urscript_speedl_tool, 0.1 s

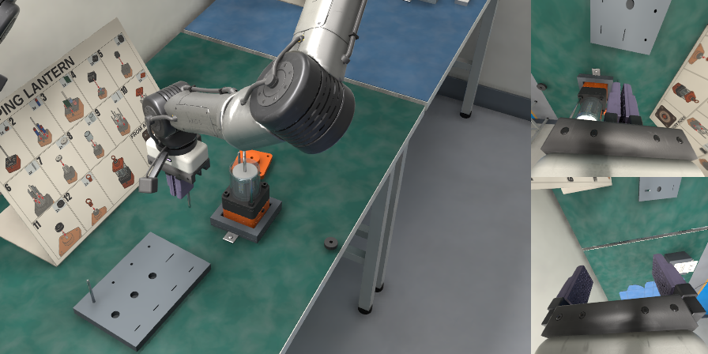R -445 687 726, 0 100 0, 88 0 -47, 94. L -156 892 888, 0 100 -1, -84 0 54, 3. Base. Camera 1046, -1 70 71, 100 1 0

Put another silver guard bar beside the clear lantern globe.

speedl(in_tool([0.000, 0.000, 0.000, 0.00, 0.00, 0.00]), a=5) # right
rq_move(0) # right
speedl(in_tool([-0.184, -0.023, -0.027, 0.00, 0.04, 1.14]), a=5) # left
rq_move(255) # left
set_base([0.000, 0.000, 0.00])
